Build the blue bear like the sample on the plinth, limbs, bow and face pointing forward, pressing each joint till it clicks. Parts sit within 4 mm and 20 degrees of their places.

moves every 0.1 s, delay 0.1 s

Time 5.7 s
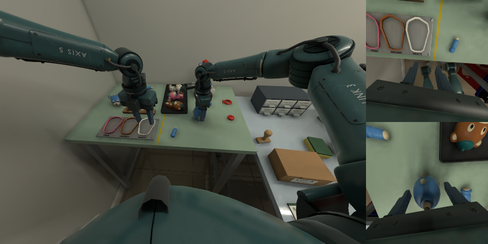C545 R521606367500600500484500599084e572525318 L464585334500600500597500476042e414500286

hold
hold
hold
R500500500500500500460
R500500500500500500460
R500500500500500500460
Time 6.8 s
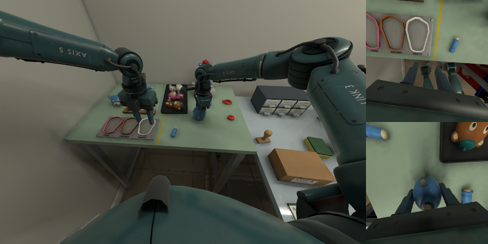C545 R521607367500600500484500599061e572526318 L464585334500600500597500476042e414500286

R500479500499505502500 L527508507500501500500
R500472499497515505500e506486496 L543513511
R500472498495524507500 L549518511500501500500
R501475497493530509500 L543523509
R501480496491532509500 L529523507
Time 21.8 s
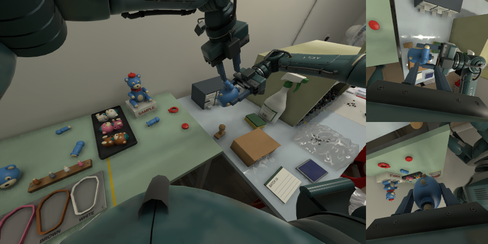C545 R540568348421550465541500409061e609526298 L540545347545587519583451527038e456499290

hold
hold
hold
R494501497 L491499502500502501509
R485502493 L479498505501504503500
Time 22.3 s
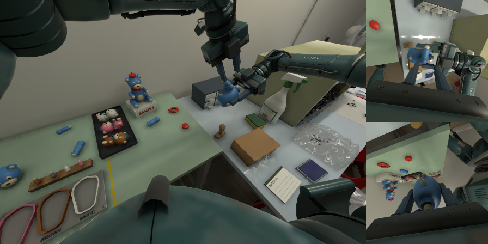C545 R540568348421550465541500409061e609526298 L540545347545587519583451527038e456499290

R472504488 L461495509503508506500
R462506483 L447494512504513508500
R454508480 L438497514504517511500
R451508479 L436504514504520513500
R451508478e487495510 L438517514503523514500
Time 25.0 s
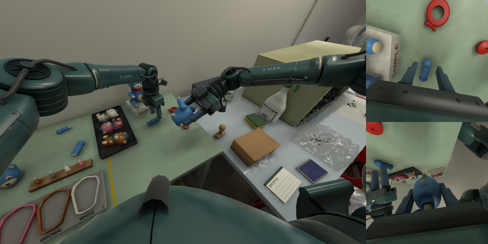C545 R497575329421550465541500409061e599524306 L468606364500600500566500425047e431531302

L500514500
L500508500
hold
hold
L500500500
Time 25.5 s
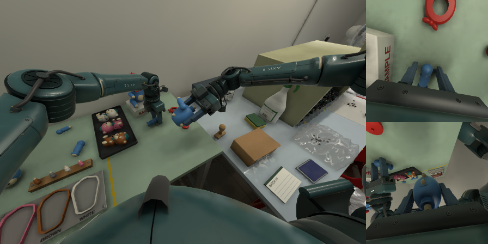C545 R497575329421550465541500409061e599524306 L468613364500600500566500425047e432535302

hold
hold
L500500500500500500460
L500500500500500500460
L500500500500500500460
L500500500500500500466
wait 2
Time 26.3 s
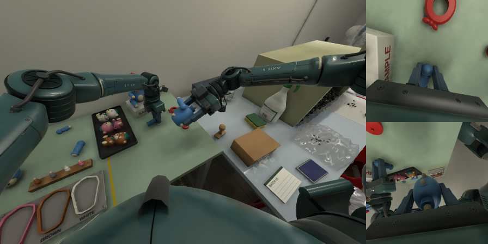C545 R497575329421550465541500409061e599524306 L468613364500600500566500425027e431535302

L500495500
L500487500
L501473499501505498500
L503458495502516496500
L504451490504525494500
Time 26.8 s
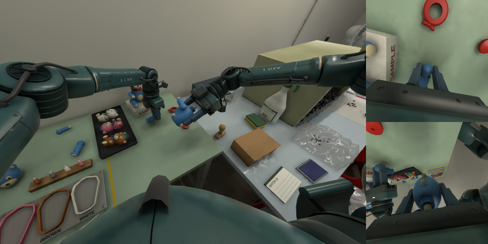C545 R497575329421550465541500409061e599524306 L468602363503600502558500419027e427528301

L507455484505531493500e472470487
L508463479506534493500
L510469477508535493500
L510472476509535494500
L510474475510534495500
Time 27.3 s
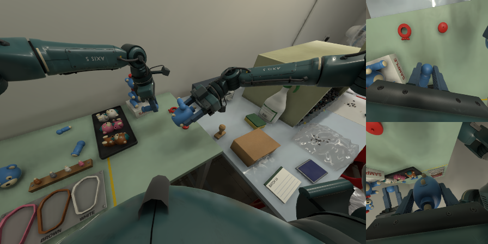C545 R497576329421550465541500409061e599524306 L472584354517598508506507400027e415518295

L510476474512534495500
L510477474512534495500
L510476473513533496500
L511475473515533496500e479495483
L512473471516533497500
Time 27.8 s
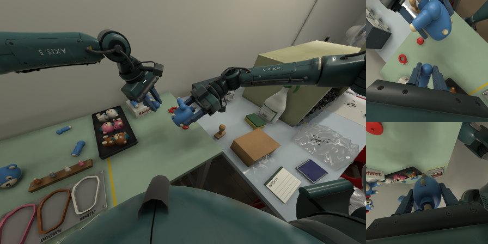C545 R497576329421550465541500409061e599524306 L477570339532593516449531420027e400515286

L513472467516532498500
L516479469515527498500
L521493475512520499500
L520505485507512499500
L514510495
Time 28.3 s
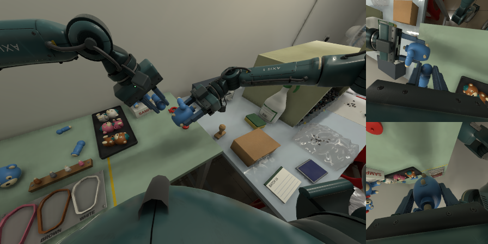C545 R497575329421550465541500409061e599524306 L486561324545587521421549464027e393513280

L506509501500501500500
hold
hold
hold
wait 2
L504504502
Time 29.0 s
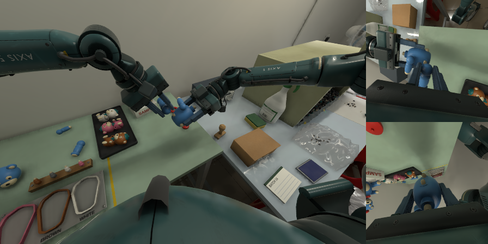C545 R497576329421550465541500409061e599524306 L488564324545587521420550466027e395515282

L508507503
L508508503500501500500
L506507503
L505507503
L504507502
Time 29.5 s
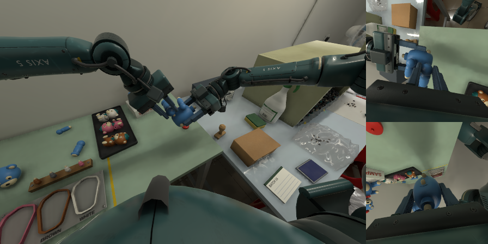C545 R497576329421550465541500409061e599524306 L492567325546587520420550467027e397516284

L503507502
L504506502
L505506503e506497503
L507507503e509498505
L509508503
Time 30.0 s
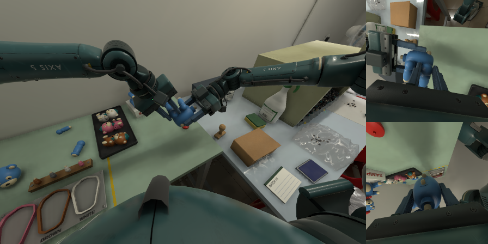C545 R498576329421550465540500408061e599524306 L494570327545587520420550467027e399516286

L510509504
L512510505
L513511505
L515512505500500499500
L515512505
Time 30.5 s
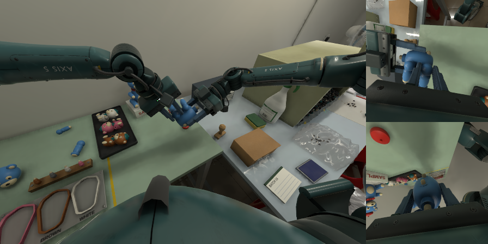C545 R500578330422552466539500408061e599524305 L496572328544587520419549466027e402517288

L514512505
hold
hold
hold
L506506501
L501501498
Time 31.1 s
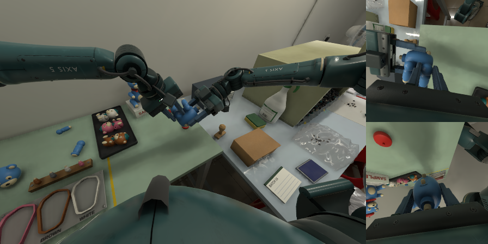C545 R501578331422553466539499408061e600524305 L497573328544588520419548466027e403517289

L496497496
L494495496
L495495496
L495495497
L497495498
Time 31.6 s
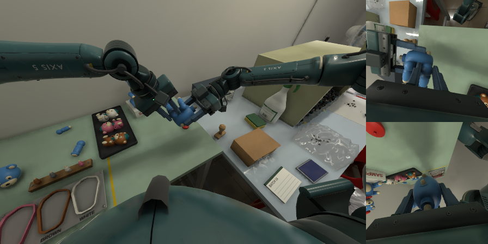C545 R498576329421551465540500408061e599523306 L493570326544587520420549466027e400516286

hold
hold
hold
L500500500500500500500
hold
hold
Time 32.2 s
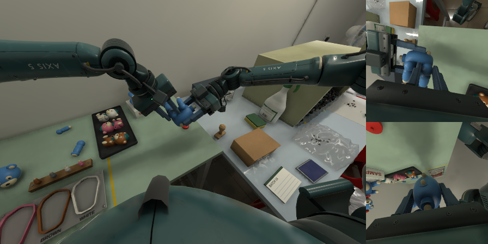C545 R497575328421550465541500409061e599524306 L493570326544587520420549466027e399516286

hold
L500500500
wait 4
L500499500500500500510
L500499500500500500506
hold
hold
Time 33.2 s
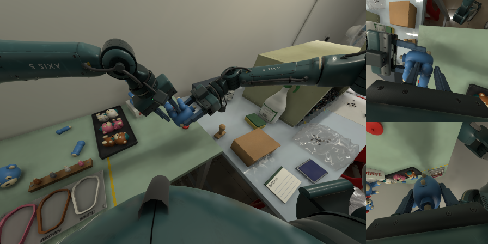C545 R497576329421550465541500409061e599524306 L493570326544587520420549465036e399516286

R499499500502499501500 L497495498
R496499500507496503500 L492487496501501499500
R492500501514491506500 L482477496500499499500
R488500502521487509500 L468470498497494499500
R485499503525484512500 L455474503495490499500
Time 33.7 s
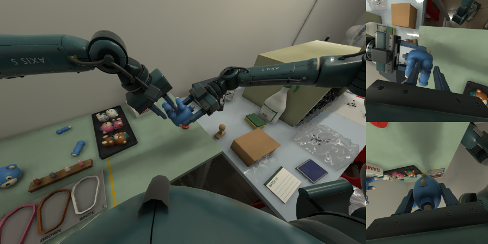C545 R496576329421550465547512412061e598525307 L489564325545587521420550465033e395515283

R483499503528482513500 L445485509493487498500e472503472
R483500503530482513500 L439494514492484498500e474506472
R483500502530482513500 L439499516491481498500e478508475
R483500502529482513500 L439500517491479498500e482509479
R483500503529482513500 L439501518491478498500e485507481
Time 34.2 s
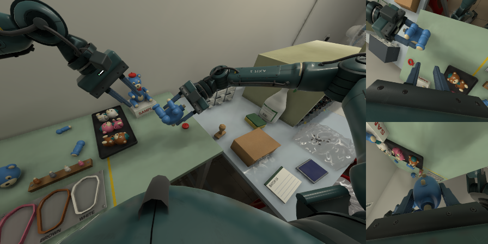C545 R487575330421550465561562451061e593531311 L460556330542588521435546440033e381516268

R483500503529482513500 L439501518490477498500e489505485
R483500503530481514500 L438501518490476498500e492504488
R483499502529481513500 L439501517490475498500e495503492
R483500503529482513500 L438500517490474497500e497502495
R483500503530482513500 L437501517491474497500e499500499
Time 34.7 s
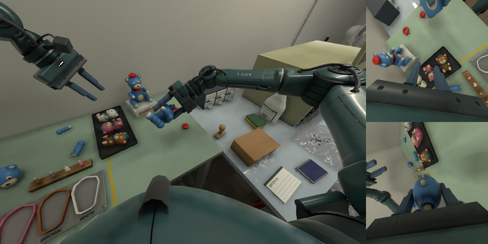C545 R477575331421550464549586513061e586538314 L427557340537590522470534411033e375520261

R483500502530481514500 L438503516491474497500
R483499502529481513500 L440507513492475498500
R483500503529482513500 L440515508492475498500
R483500503529482513500 L442524502492475498500
R483500502529482513500 L446531496493476498500
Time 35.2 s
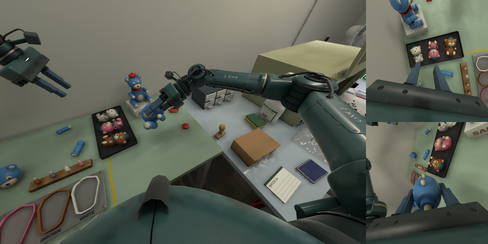C545 R468575333421550465513570571061e578544317 L393560348532592523518518403033e375522261

R483499502530481513500 L448536492494477498500
R483499502529481513500 L450539489494478497500
R485500502527483513500 L451541488495480498500
R487500502524485511500 L453542489496482498500
R490500502518489508500 L462539491496486499500
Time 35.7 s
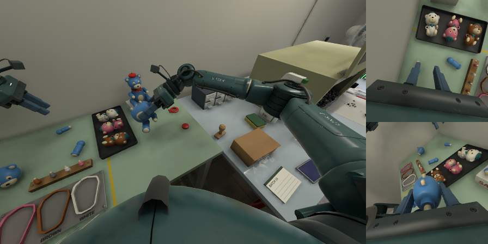C545 R459575334421550465472522594061e570551319 L365580344527593524557505418033e373530259

R493500501512493505500 L471538495497489499500
R497500500506496503500 L484531500499493500500e504511509
Re498497501 L494522502e503506507
L500511502
L501504501500500500500
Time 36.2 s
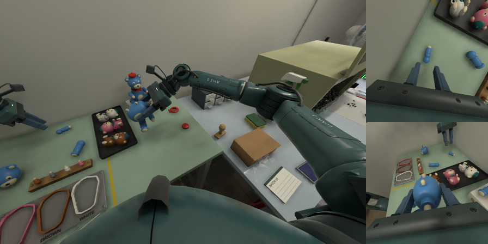C545 R456576335421550465459500591061e567552319 L352598342524594525570500429033e374537263

R500500500 L501501500
hold
hold
hold
R501499493 L497496497503500496509
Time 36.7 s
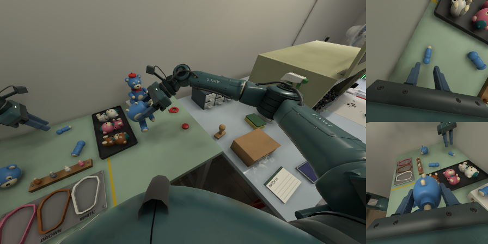C545 R456576335421550465460500591061e567552319 L352599343524594525571500429033e374538263

R502499486 L494494495507500492500
R504499478 L493496494512500489500
R504499474 L495500496514501487500
R504499478 L499505499509500491500
R503499487 L503508503
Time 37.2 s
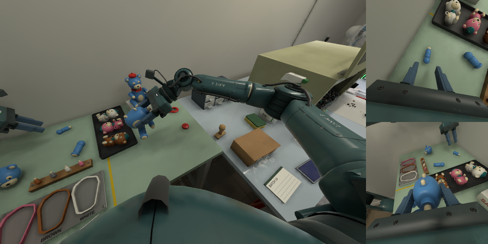C545 R458575324421550465460500592061e573551318 L350599340540582540570500429042e372542259

R501500494500499500500 L504506504501500500500
R500500498
hold
hold
hold
L501505501
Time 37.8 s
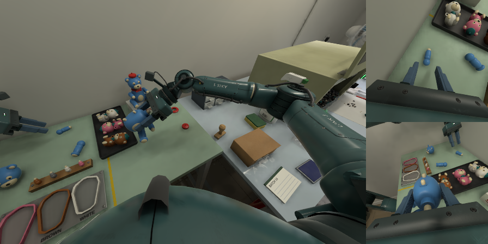C545 R458575322421550464459500591061e573551318 L350600341541582541570500429042e372543259

L503510504
L506517508
L509521510
L509520509
L508517508
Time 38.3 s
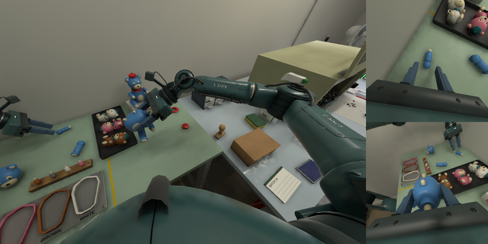C545 R458575322421550464459500591061e573551318 L353608345541582540570500429042e375548263

L506511505
L504506503
L501503501
hold
hold
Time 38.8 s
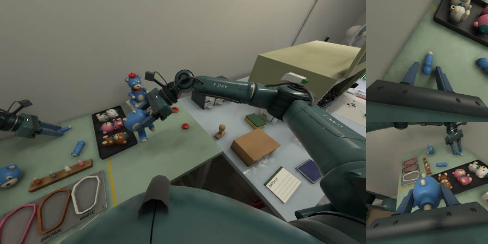C545 R458575322421550465459500591061e573551318 L356612347541582541570500429042e376549265

hold
hold
L500500501
hold
hold
L500499500
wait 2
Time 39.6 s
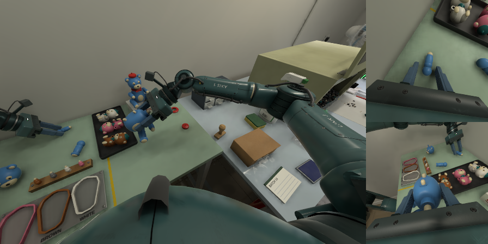C545 R458575322421550464459500591061e573551318 L356612347541582541570500429042e376549265

L500500500500500500460
L500500500500500500460
L500500500500500500462
hold
hold
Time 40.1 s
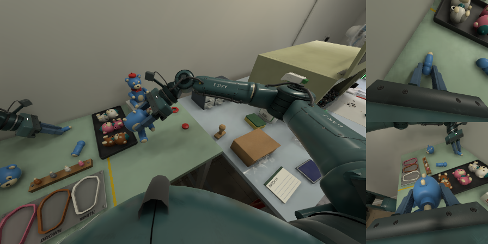C545 R458575322421550464459500591061e573551318 L356612347541582541570500429023e376549265

hold
L500499499
L497493496
L492484492500501500500
L489470485500505501500
L489457480501510502500
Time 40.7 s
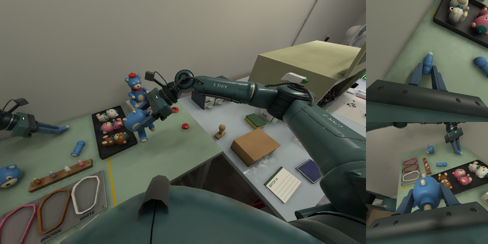C545 R458575322421550464459500591061e573551318 L354608345541582540570500429022e375547263

L501448479501515502500
L516446482501519502500
L531450488502522503500
L541454492502525503500e498478489
L547457494503527502500
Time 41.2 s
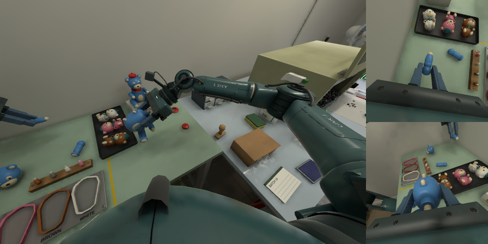C545 R458575322421550464459500591061e573551318 L358583336547583530547506412022e370536254

L548459495504528500500
L548459495504529499500
L549458495505530499500
L550461494506530498500
L552465494506530496500
